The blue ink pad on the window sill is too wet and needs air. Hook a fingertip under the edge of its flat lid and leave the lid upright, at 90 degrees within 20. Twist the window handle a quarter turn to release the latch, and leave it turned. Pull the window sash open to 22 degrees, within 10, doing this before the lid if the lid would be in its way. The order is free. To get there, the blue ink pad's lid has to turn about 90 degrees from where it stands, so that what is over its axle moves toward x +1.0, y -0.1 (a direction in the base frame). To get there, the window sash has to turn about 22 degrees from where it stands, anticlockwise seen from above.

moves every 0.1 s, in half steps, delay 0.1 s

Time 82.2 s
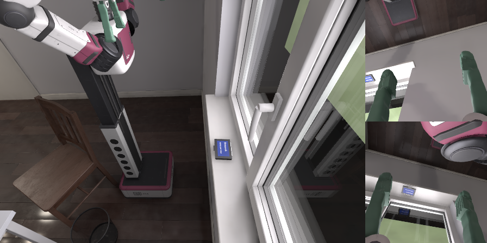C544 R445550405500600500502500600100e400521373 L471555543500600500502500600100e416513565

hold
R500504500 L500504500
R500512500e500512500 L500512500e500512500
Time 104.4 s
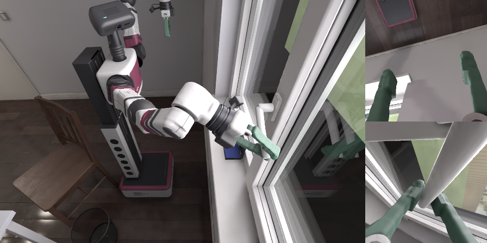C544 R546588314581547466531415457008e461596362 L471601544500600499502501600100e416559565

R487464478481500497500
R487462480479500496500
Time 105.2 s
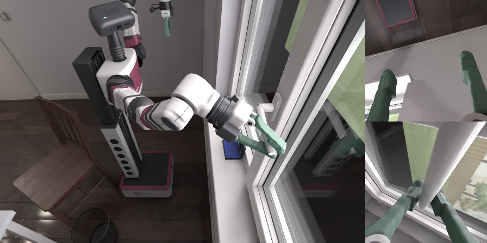C544 R546580311581540456534408479008e461594363 L472601543500600500502500600100e416559565

R487456494479498496500
R487456496479498498500
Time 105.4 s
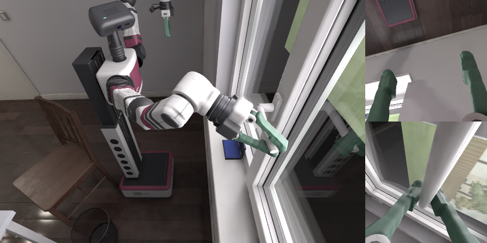C544 R546578311581537454534407485008e462594363 L472601543500600500502500600100e416559565

R486454497477500497500
R487454500475500496500
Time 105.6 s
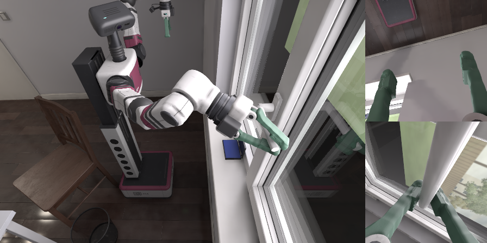C544 R546576311581535452535407491008e462594363 L472601543500600500502500600100e416559565

R487460500481500497500
hold
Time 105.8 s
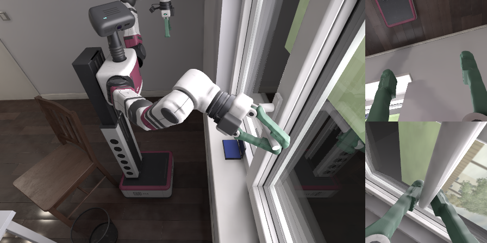C544 R546575311580533450536407497008e461595363 L472601543500600500502500600100e416559565

L492500503
R485460499
hold
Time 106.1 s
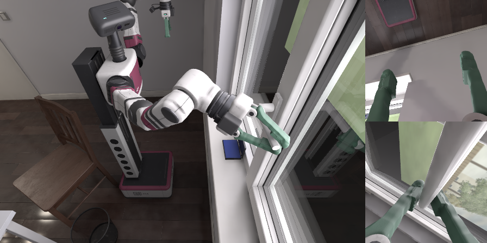C544 R546575311580533450536407497008e462595363 L472601542500600500502500600100e416559565

R477454497490496493500
R464446496487492489500
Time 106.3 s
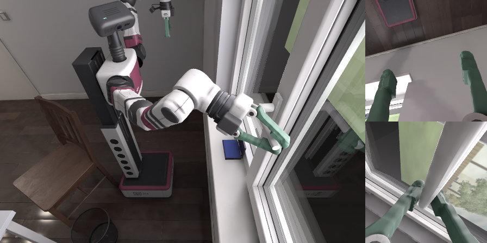C544 R546575311580533450536407497008e462595363 L472601542500600500502500600100e416559565

R488492505500500500500
R488492505500504500500
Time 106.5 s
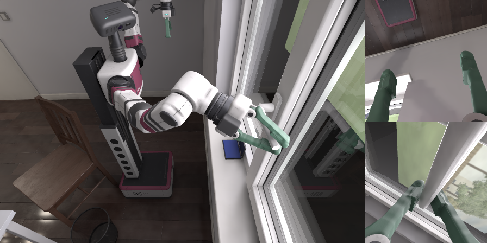C544 R546575311582532452535406499008e460596361 L473601542499600500502500600100e416559565

R485490504 L485498504
R491490504 L494500504
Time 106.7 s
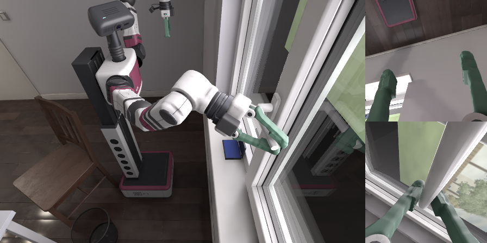C544 R545575310581532451536407498008e461596362 L471601542500600500502500600100e416558565

hold
R502490505
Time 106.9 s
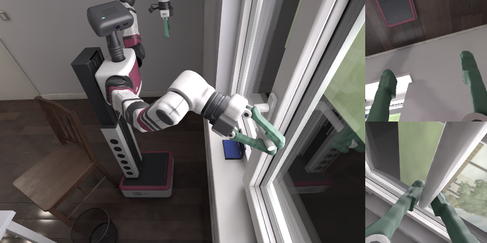C544 R544575310581532451536407498008e460596362 L471601542500600500502500600100e416559565

R487490504498496504500
R467490504496490509500
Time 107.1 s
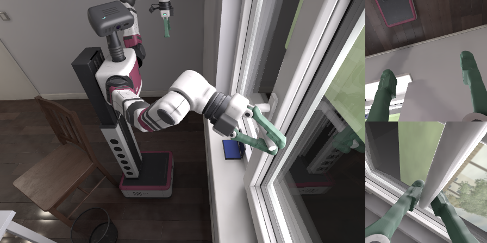C544 R545575310581533451536407498008e461596362 L471601543500600500502500600100e416559565

R443490498494486513500
R422490495494484517500
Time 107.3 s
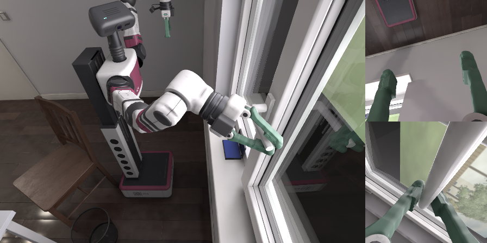C544 R542576310582536455540409501008e459596361 L472601542500600500502500600100e416559565

R410488488490486520500
R410488484488488519500
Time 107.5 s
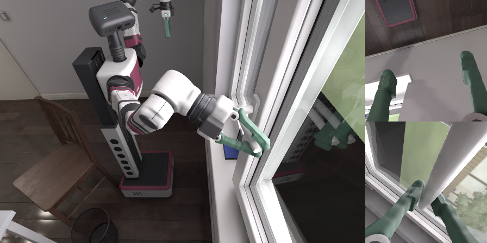C544 R534576309582541459547412506007e455595359 L472601543500600500502500600100e416559565

R417486483487488516500 L491498504
R421486479486490515500
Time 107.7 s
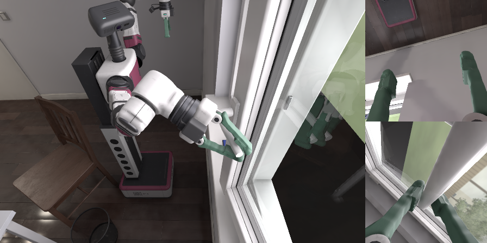C544 R525577307580545462553416511007e450594357 L471601542500600500502500600100e416559565

R434484480486492511500
R451482487488494505539
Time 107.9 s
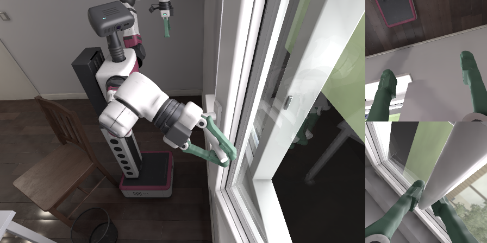C544 R518577304579549463557420516007e446593356 L471601542500600500502500600100e416559565

R470482494493496501500
L497500505
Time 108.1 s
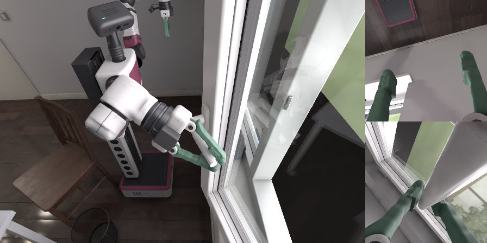C544 R513577303579549464558421519006e443593355 L471601542500600500502500600100e416559565

hold
R500488509497498501500
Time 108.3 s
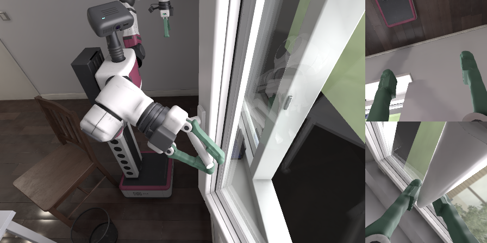C544 R513576302580548463557421520019e442592355 L471600542500600500502500600100e416559565

hold
hold
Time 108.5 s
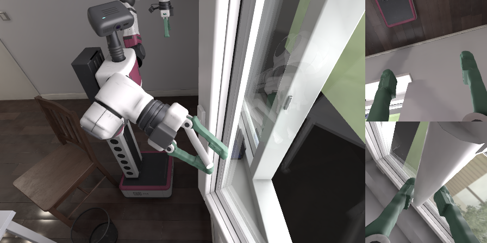C544 R513575303580548464557421521032e442591355 L471601543500600500502500600100e416559565

hold
hold
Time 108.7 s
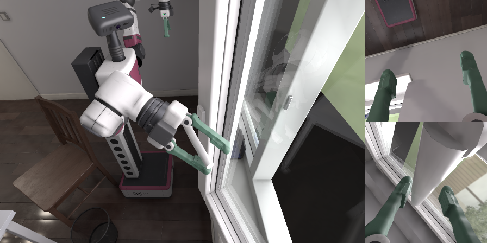C544 R513574304580548464557421521046e443591355 L471601543500600500502500600100e416559565

hold
hold
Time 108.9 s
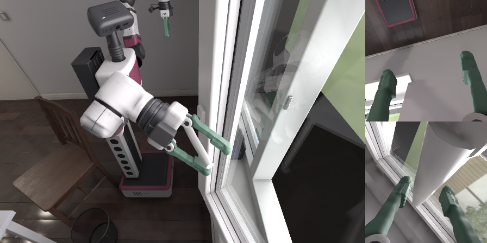C544 R513575303580548464558421521046e443591355 L471601543500600500502500600100e416559565

hold
R497498501
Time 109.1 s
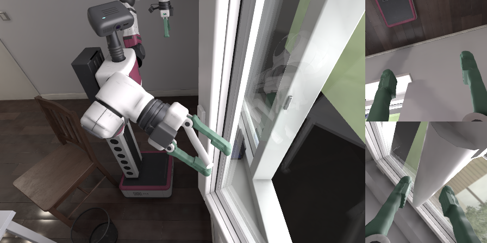C544 R513575303580548464558421521046e443591355 L471601543500600500502500600100e416559565

hold
hold
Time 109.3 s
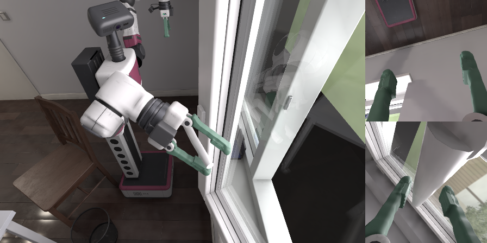C544 R513575303580548463558421521046e443591355 L471601543500600500502500600100e416559565

R498498499
R498498499
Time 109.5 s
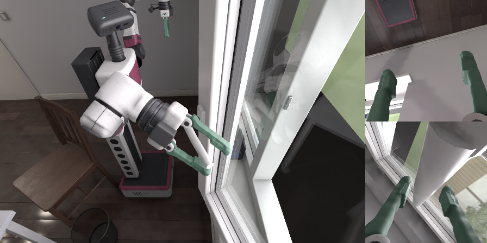C544 R513575303580548464558421521046e443591355 L471601543500600500502500600100e416559565

hold
hold
R470480510
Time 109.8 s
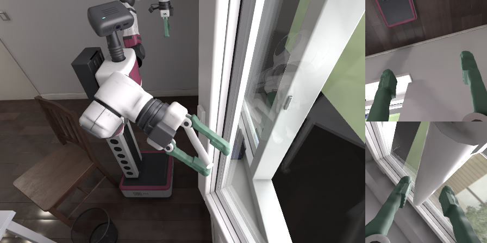C544 R512575303580548463558421521046e443591355 L471601543500600500502500600100e416559565

R443460521
R431458526498502504500
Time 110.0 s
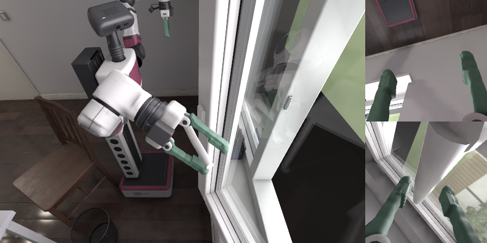C544 R510573304580548463558421521046e441591355 L471601543500600500502500600100e416559565

R430464528497502505505
R437476522497506510500
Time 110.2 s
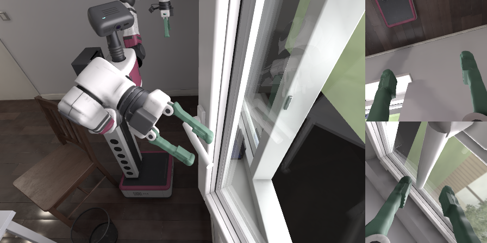C544 R503568306579549462559422521046e437590354 L471601543500600500502500600100e416559565

R442488513496512516540
R440492504496516516540
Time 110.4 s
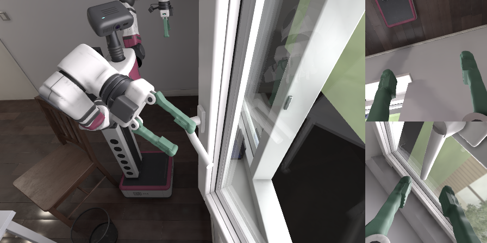C544 R495565309576551460561424521046e434589354 L470601543500600500502500600100e416559565

R438492498496516512539
R459494497
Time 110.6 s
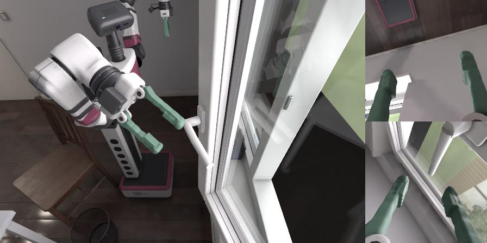C544 R488564310571554455567428518060e432588354 L471601543500600500502500600100e416559565

R483498498499502502500
hold
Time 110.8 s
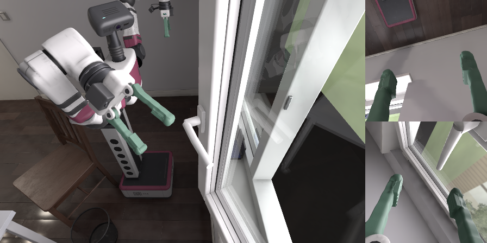C544 R483563309568555451569430516077e430587354 L471601543500600500502500600100e416559565

hold
hold
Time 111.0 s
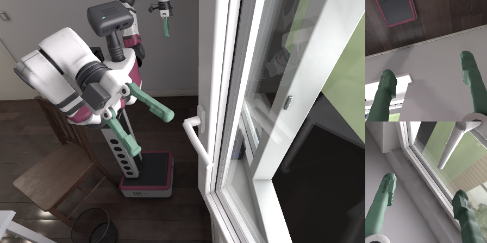C544 R483563309567555451569430517091e430587354 L470601543500600500502500600100e416559565

hold
R501500503
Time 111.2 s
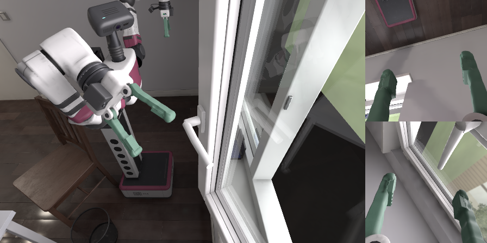C544 R483563309567556451570430517091e430587354 L471601543500600500502500600100e416559565

R503500504
hold
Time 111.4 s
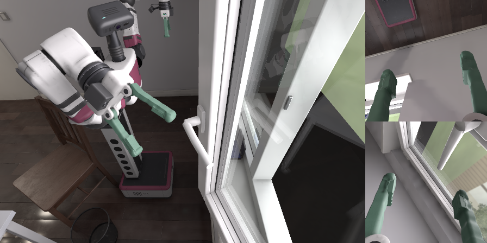C544 R483563309567556451570430517091e430588354 L471601543500600500502500600100e416559565

hold
hold
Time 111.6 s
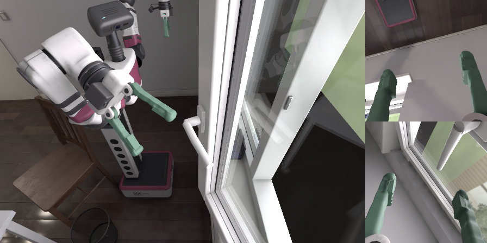C544 R484563310567556451570430517091e430588354 L470601543500600500502500600100e416559565

hold
hold
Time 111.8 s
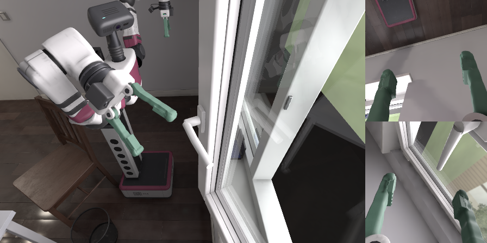C544 R484564310567556451570430517091e430588354 L471601543500600500502500600100e416559565

hold
hold
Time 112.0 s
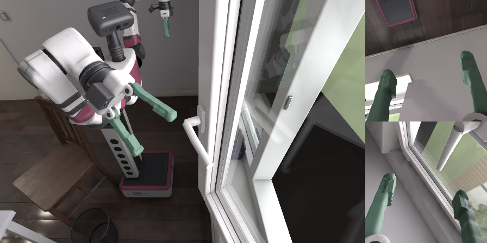C544 R484563310567556451570430517091e430588354 L471601543500600500502500600100e416559565

hold
hold
